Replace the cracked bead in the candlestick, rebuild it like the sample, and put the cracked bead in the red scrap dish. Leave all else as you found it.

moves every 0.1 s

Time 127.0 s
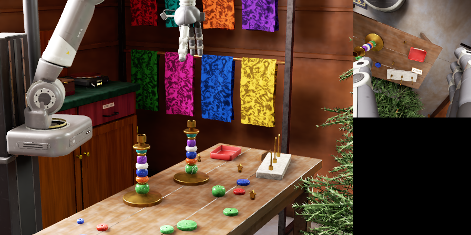C514 R511569789500600500524500597152t500408676i530590678m500590678r470590678e429507734

hold
Ri500503499r500503499
Ri500513494r500513494
Ri500520490r500520490
Ri500527483r500527483
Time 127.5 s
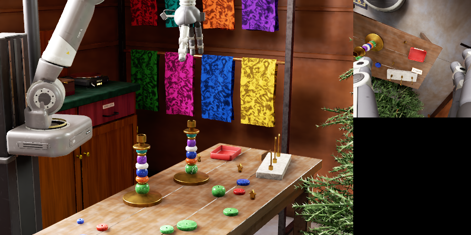C514 R511569789500600500524500597152t500408676i530606671m500590678r470606671e429507734

Ri500521485r500521485
Ri500513490r500513490
Ri500507494r500507494
hold
Rt500501500i500501499m500499500r500501499
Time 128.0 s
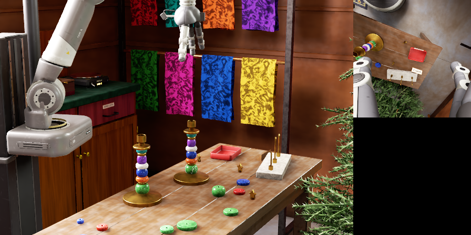C514 R511569789500600500524500597152t500407676i530624657m500590678r470624657e429507734

R500502496500501500500t500509500m500491500
R500505489500503500500t500512500m500488500
R501506483500508500500t500511499m500489499
R501507481500513500500t500509499m500490499
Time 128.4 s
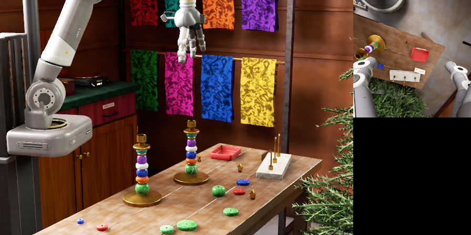C514 R511570786500600500527500596139t500417677i530625657m500579679r470625657e428507732

R500508482500516500500t500507500m500489500
R501508483500518500500t500507500m500488500
R501507483500519500500t500507500m500488500
R501507483500518500500t500507500m500488500
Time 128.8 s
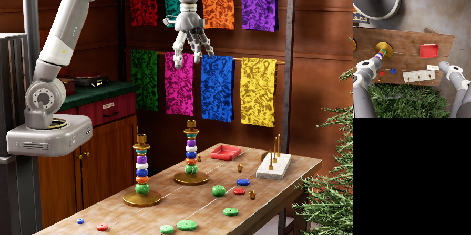C514 R511574778500600500551500586116t500426676i530625657m500565678r470625657e424505730

R500507484500518500500t500508500m500488500
R500507484500518500500t500508499m500488500
R500507484500518500500t500509499m500488500
R501507484500518500500t500509500m500488500
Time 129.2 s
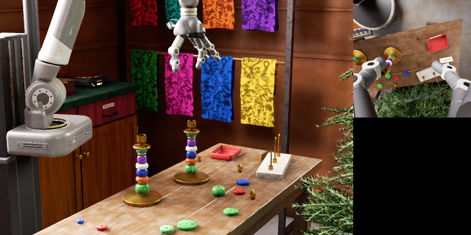C514 R511577770500600500576500565089t500436676i530625657m500549678r470625657e422504729

R501508484500518500500t500510500m500488500
R501508484500518500500t500510500m500488500
R500507484500518500500t500510500m500489500
R500507484500518500500t500511500m500495500
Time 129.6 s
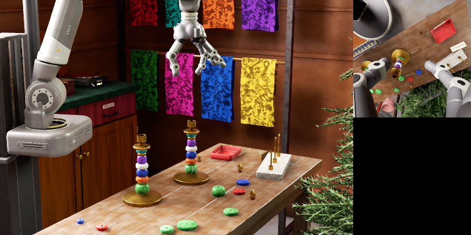C514 R512581763500600500591500542064t500447676i530625657m500534678r470625657e420503728

R500508484500518500500t500512500m500496500
R501508484500518500500t500512500
R501508484500518500500t500512500
R501508484500518500500t500501500m500497500
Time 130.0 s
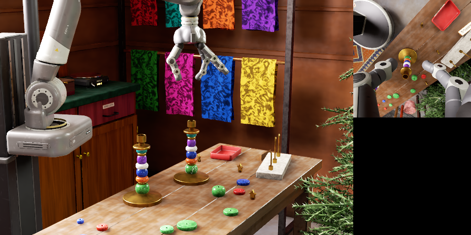C514 R512584756500600500599500514047t500460676i530625657m500531678r470625657e418503727

R500508484500518500500t500505499i500496503m500490498r500496503
R500508484499518500500t500502500i500499500m500499500r500499500
R500508484499518500500t500508499i500498502m500494498r500498502
R501508484500518500500t500504500i500503498m500505501r500503498
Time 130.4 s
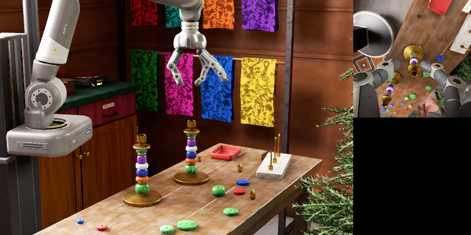C514 R512588749500600500599500486038t500465676i530623658m500525677r470623658e418503726

R501508484500519500500m500505501
R500509485500518500500
R500509485500518500500
R500509484500518500500
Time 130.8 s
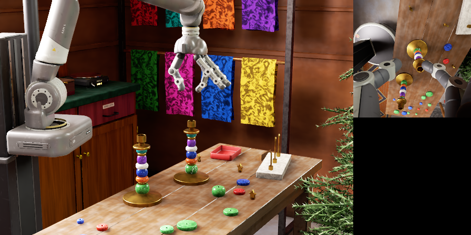C514 R512592742500600500591500458040t500467676i530625657m500530678r470625657e417503725

R500509485500518500500
R501509485500518499500
R501509485500518499500
R500510485500518500500
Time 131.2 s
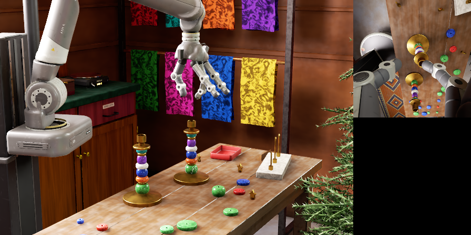C514 R512596735500600500576500435040t500467676i530625657m500530678r470625657e417503724

R500510485500518500500
R500510486500518500500
R500510486500518500500
R500511486500519500500
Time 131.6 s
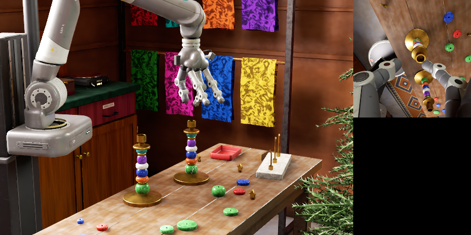C514 R512601729500600500554500416040t500467676i530625657m500530678r470625657e418503723

R501512486500518500500
R500514486500517500500
R500515488499513500500
R500515492499508500500
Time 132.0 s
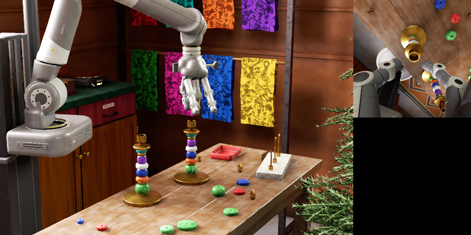C514 R512607723500600500531500405040t500467676i530625657m500530678r470625657e420504723

R500511496500504500500
R500505498
hold
hold
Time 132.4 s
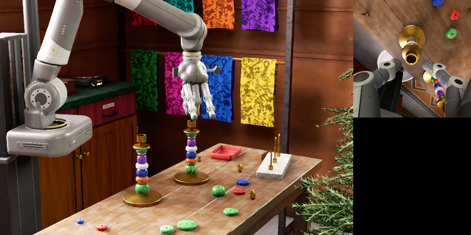C514 R513610722499600500528500404040t500467676i530625657m500530678r470625657e421504722

R500501500m500499500
R500508500t500501500m500497499
R500515500t500505499i500497502m500491498r500497502
R501518500t500502500i500499500m500497500r500499500
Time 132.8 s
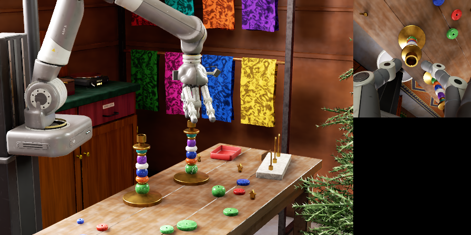C514 R513613722500600500528500404035t500468675i530624658m500527677r470624658e423504722

R500518501t500506499i500498502m500493498r500498502
R500511501t500499501i500502498m500505501r500502498
R500503500m500505501
hold
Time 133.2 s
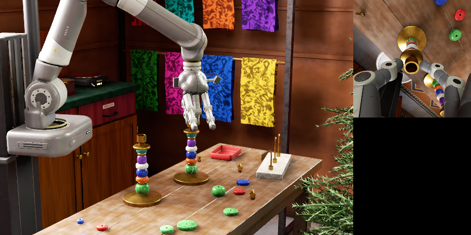C514 R513618722499600500528500404034t500470676i530622660m500527677r470622660e425505722

Rt500504500m500497501
Rt500505500
Rt500505500m500495500
Rt500505500m500494500
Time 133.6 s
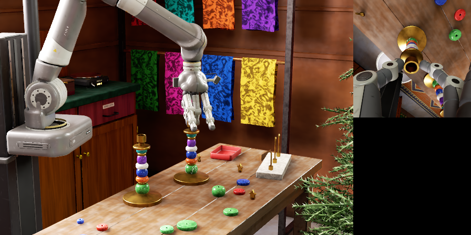C514 R513618722500600500528500404028t500473676i530619662m500524678r470619662e425505722

Rt500500499m500494500
Rt500501500m500499500
Rt500506498i500504496m500492497r500504496
Rt500513496i500501500m500484493r500501500
R500500500500497500500t500516495i500497503m500479491r500497503
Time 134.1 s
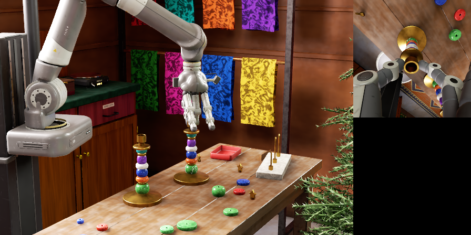C514 R513618722500600500528500404023t500474676i530619662m500521678r470619662e425505722

R500500500500485500500t500515495i500494505r500494505
R500499500500471500500t500515495i500492506m500479492r500492506
R500499500500460500500i500493505r500493505
R500499500500454500500i500496503r500496503
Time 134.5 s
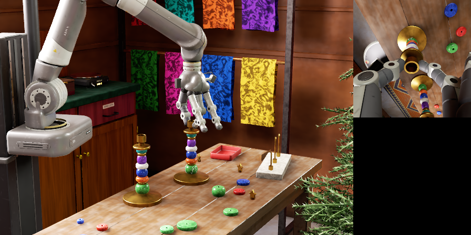C514 R513618722500600500563500422022t500475676i530609669m500521678r470609669e425505721

R500499500500451500500
R501499500500451500500
R500499500500451500500i500500499r500500499
R500499500500451500500
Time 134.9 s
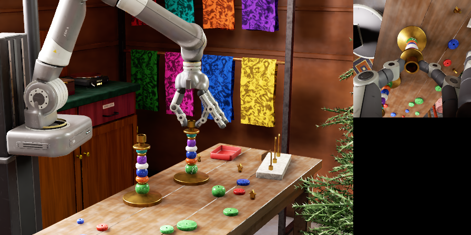C514 R513618722500600500599500487022t500475676i530608670m500521678r470608670e425505720

R500499500500451500500i500499501r500499501
R500499500500451500500i500493504r500493504
R500499500500451500500
R500499500500451500500i500497502r500497502
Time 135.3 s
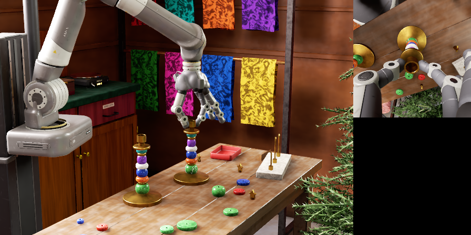C514 R513618722500600500581500558022t500475676i530602673m500521678r470602673e424505718

R500499500500451500500i500497501r500497501
R500499500500451500500
R500499500500451500500i500499500r500499500
R500499500500452500500i500497501r500497501
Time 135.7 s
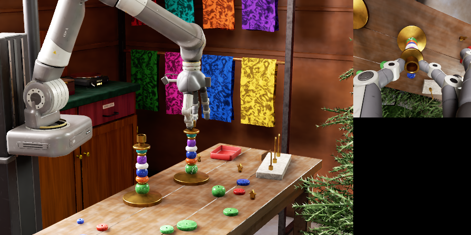C514 R513618722500600500519500598022t500475676i530599674m500521678r470599674e424505715

R500499500500452500500
R500499500499451500500i500496502r500496502
R500499500499451500500
R499499500500454500500
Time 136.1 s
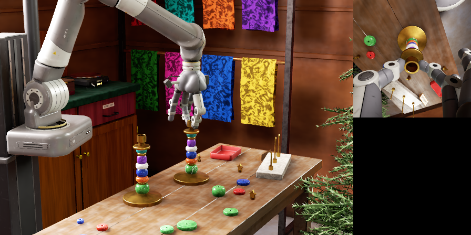C514 R513618722500600500455500589022t500476676i530596676m500521678r470596676e424506713

R499499500500459500500
R500499500500470500500
R500499500500486500500
hold
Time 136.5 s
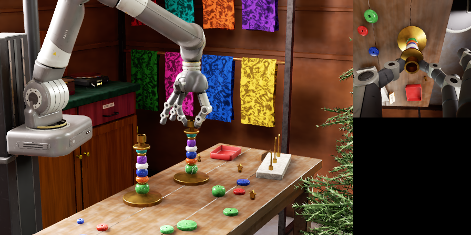C514 R513618722500600500415500553022t500476676i530595676m500521678r470595676e424506711

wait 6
Rt500508498m500488496
Rt500501500m500499500
Rt500499500m500501500
Rt500498500m500502500
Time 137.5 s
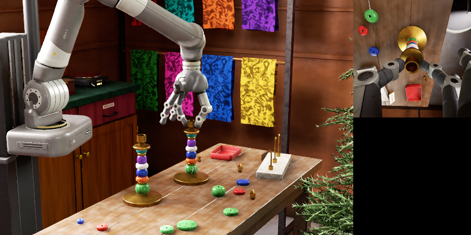C514 R513618722500600500415500553026t500474676i530595676m500523679r470595676e424506711

R499499500t500496499m500503499
Rt500495499i500507497m500505499r500507497
Rt500496500i500517491m500504500r500517491
Rt500499500i500521487r500521487
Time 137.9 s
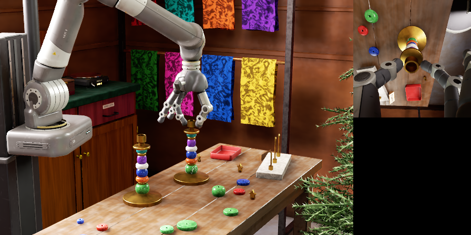C514 R512618722500600500415500553034t500470676i530607671m500527678r470607671e424506712

R500500500500507500500i500517488r500517488
R500500500500520500500i500512490r500512490
R500500500500533500500i500508493r500508493
R501500500500543500500
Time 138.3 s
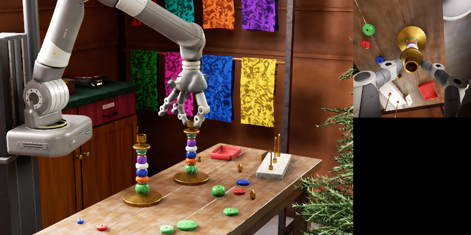C514 R512618722500600500441500581035t500470676i530622659m500528678r470622659e424506713

R501500500500549500500i500503497r500503497
R500500500500550500500
R500500500500550500500
R500500500500550500500
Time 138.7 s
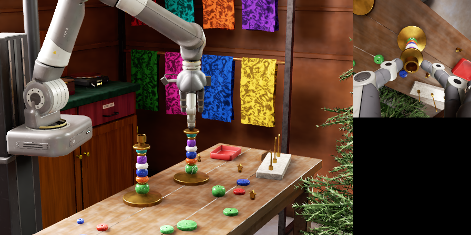C514 R513618722500600500514500599035t500470676i530624657m500528678r470624657e424505715

R500500499500550500500
R500500499500550500500
R500500500500550500500
R500500500500549500500
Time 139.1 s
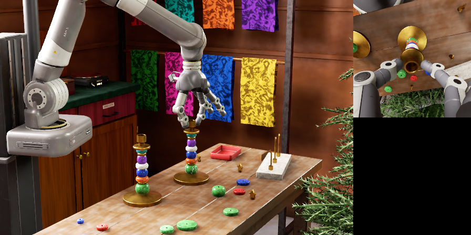C514 R513618722500600500579501561035t500470676i530624657m500528678r470624657e425505718

R500499499500549500500
R500499499501550500500
R500500500500550499500
R500500500500550500500
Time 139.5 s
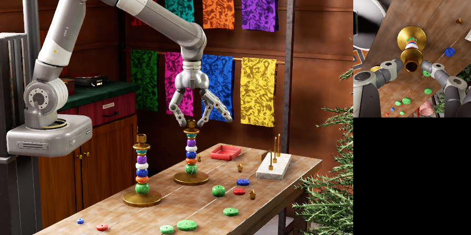C514 R513618722500600500599500488035t500470676i530624657m500528678r470624657e424505720

R500500500500550500500
R500500499500550500500
R500500499500550500500
R499500500500549500500
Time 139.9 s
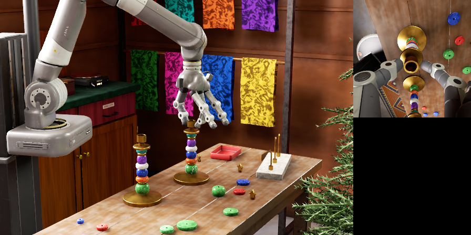C514 R513618722500600500563500422035t500470676i530624657m500528678r470624657e425505722

R499500500500549500500
R500500500500550500500
R500500500500550500500
R500500500500550500500
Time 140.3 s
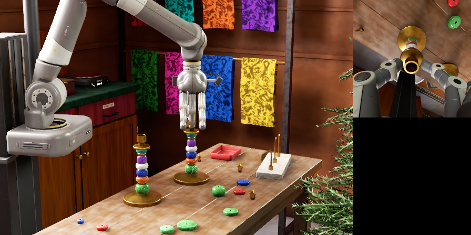C514 R513618722500600500491500400035t500470676i530624657m500528678r470624657e425505724

R499499500500549500500
R499499500500549500500
R500500500499550500500
R500501500499550500500
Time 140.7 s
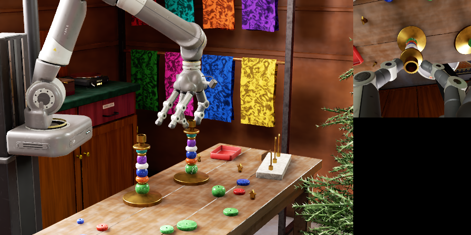C514 R513618722500600500424500435035t500470676i530624657m500528678r470624657e424505726

R500500501500550500500e499500501
R499500500500548500500
R500500499500542500500
R500500501500533500500
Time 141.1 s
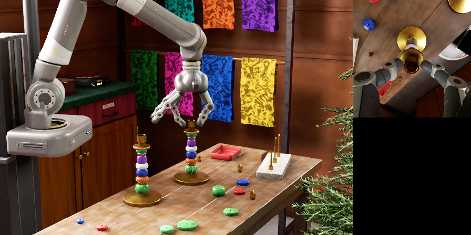C514 R512618722500600500400500498035t500470676i530624657m500528678r470624657e424505727

R500500501500518500500
hold
R500500499500500500500
Rt500504500m500495500
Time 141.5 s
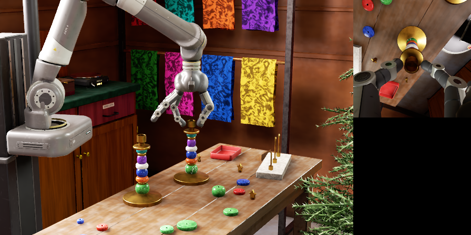C514 R512618722500600500400500508034t500470676i530624657m500528678r470624657e424505727

hold
Rt500504500m500495500
Rt500504500m500495500
Rt500501500m500495500
Rt500502499i500500501m500495498r500500501
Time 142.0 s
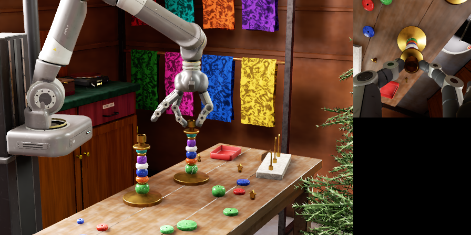C514 R512618722500600500400500508025t500474676i530624657m500522679r470624657e424505727

Rt500508497i500497503m500487495r500497503
Rt500513495i500493506m500480491r500493506
R500499500500497500500t500514495i500493506m500479491r500493506
R500499500500484500500i500492506r500492506
